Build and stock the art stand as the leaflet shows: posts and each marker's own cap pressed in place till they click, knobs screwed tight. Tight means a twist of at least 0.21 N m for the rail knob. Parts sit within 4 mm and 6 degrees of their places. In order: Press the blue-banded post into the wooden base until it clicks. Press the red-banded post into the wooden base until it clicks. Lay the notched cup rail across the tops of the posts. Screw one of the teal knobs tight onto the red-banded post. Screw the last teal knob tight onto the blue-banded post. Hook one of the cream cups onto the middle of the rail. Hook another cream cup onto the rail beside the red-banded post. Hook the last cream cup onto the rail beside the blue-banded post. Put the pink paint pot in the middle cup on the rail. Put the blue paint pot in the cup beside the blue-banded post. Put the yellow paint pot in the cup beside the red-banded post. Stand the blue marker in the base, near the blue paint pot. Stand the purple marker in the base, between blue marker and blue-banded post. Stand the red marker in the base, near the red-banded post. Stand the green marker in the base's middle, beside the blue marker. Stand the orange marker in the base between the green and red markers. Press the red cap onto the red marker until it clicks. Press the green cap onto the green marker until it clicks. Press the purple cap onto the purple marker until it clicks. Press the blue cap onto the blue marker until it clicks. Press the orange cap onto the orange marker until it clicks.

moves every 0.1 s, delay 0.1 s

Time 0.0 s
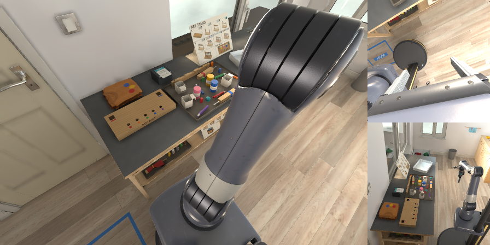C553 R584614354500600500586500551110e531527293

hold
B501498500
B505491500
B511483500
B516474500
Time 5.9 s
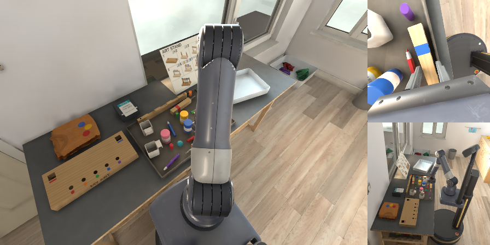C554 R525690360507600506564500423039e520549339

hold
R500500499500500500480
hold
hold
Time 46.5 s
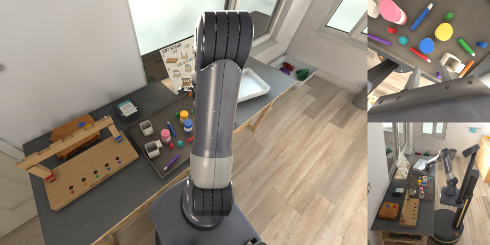C553 R520661380499600499505501600045e517537324

R557523518501509499500
R556525519501508499500
R554527518500506499500
R550527516500505499500
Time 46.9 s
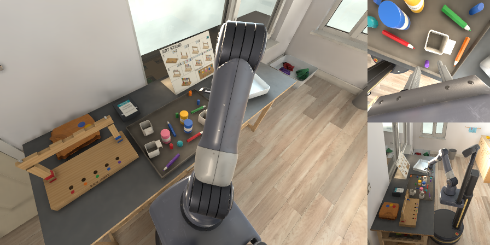C554 R544672387499600500518500598045e529546334

R541525514
R533524511501502499500
R521520507
R511515504
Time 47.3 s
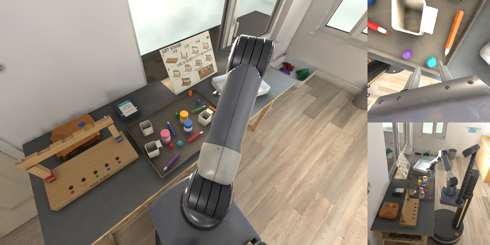C554 R561683392500600500522500597045e541557342

R505508502
R502503500
R500500500
hold
hold
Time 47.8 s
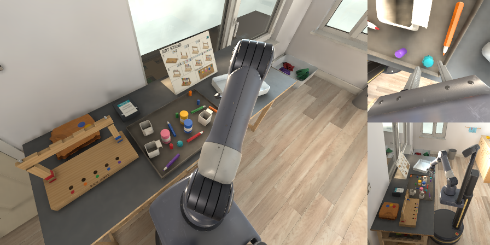C554 R563686393500600500522500597045e543560344

hold
hold
R498499499
hold
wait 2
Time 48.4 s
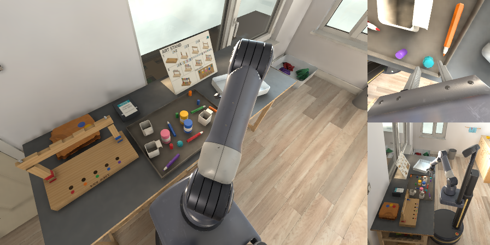C554 R562686393500600500522500597045e543560344

R500510499500501500500
R500520498500502500500
R500522499
R500517500
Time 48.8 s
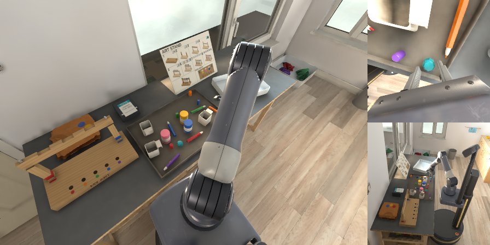C554 R562692393500600500524500597045e544563346

R500510499
hold
hold
R499499499500500500476
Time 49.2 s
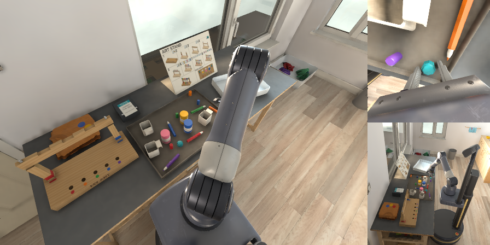C554 R562695393500600500524500597045e544566348

hold
hold
hold
hold
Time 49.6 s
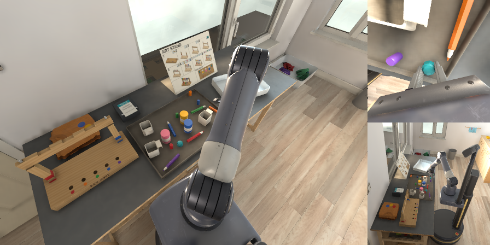C554 R562695393500600500524500597030e544566348

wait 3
R500490500
R498480499
R489474495
R477473491500499500500
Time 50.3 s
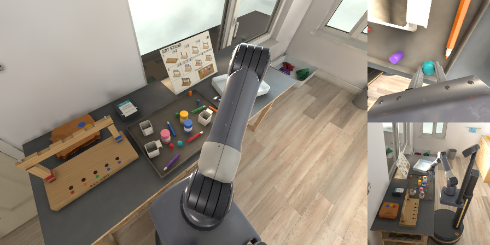C554 R562691393500600500524500597030e543563346

R462471486500498500500
R452471482500497501500
R446472480499495501500
R443474479499494501500
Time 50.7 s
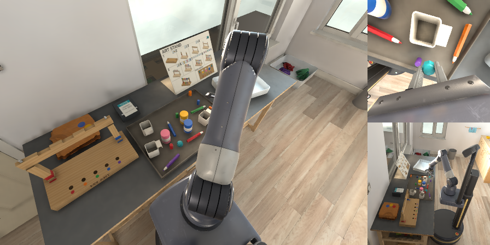C554 R547679388500600501521499598030e534551339

R442476478499493501500
R441477477498491501500
R441477478498491501500
R442478479499491501500
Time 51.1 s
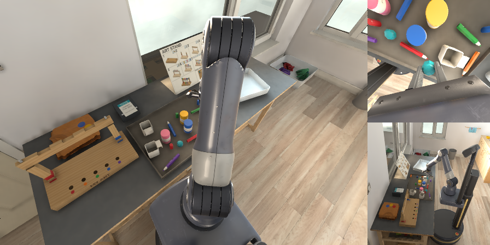C554 R522668379500600499511501599030e520541329

R442479478499490500500
R440480477499490500500
R441481478499491501500
R441481478499490501500
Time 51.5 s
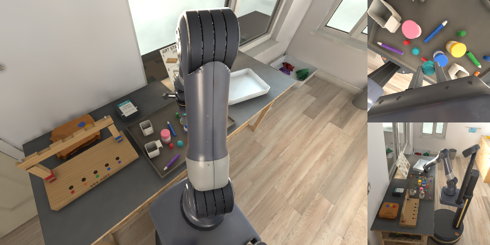C553 R497659370501600498497502600030e508535318

R442481479499490501500
R440481479499490500500
R441482479499491500500
R439482478499491501500
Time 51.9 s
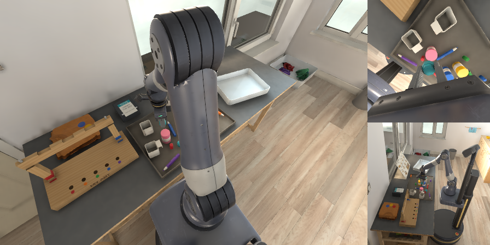C553 R472651361501600497482503598030e499532309

R440483478499490501500
R440483479500490500500
R440484479500491500500
R441484479500491500500
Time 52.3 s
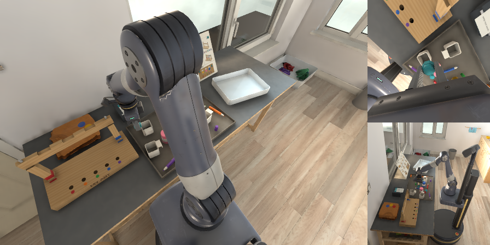C553 R446644352502600497468503595030e491533304

R441485479500491500500
R440485479500491501500
R440486479500491501500
R439486478500491500500
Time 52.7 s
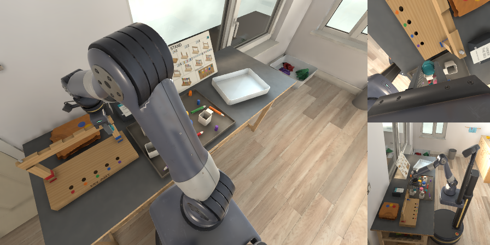C553 R420637343503600498456503590030e480536302

R441488478500492500500
R442488479500492501500
R445489480500493501500
R450491482500494502500
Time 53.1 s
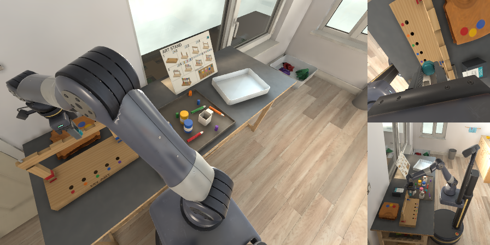C553 R394632333504600499445503583030e465545301

R453494483500496502500
R455495483501497502500
R461497485501497502500
R469499488
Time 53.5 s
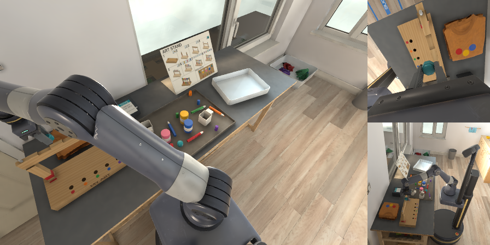C553 R372629326502600500439502579030e451557299

R476501491
R483503494500500501500
R488506495
R492507496
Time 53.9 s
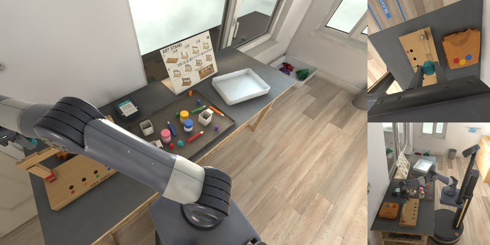C553 R361630322501600500438501578030e442568298

R496505498
hold
hold
hold
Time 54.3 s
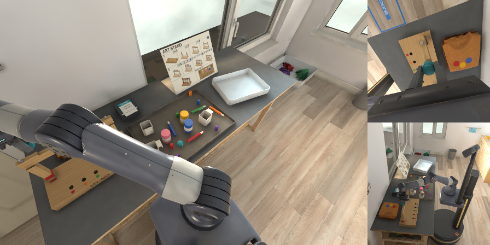C553 R358632321501600500438500578030e440572298

hold
hold
R503498500
hold
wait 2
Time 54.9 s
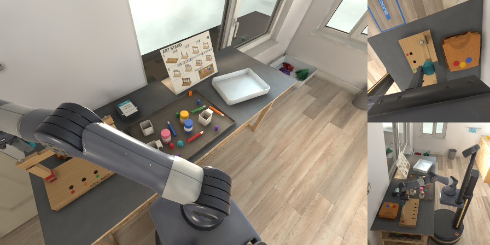C553 R359632321500600500438500578030e440571298

B500501500
B498510500
B495523500
B493534500
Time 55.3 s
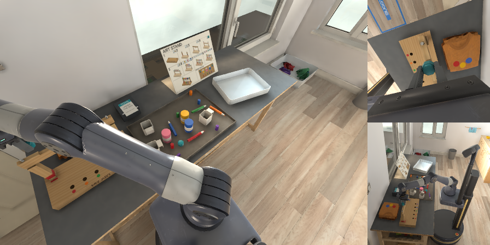C554 R358632321500600500438500579030e440572298

B493534500
B495523500
hold
hold
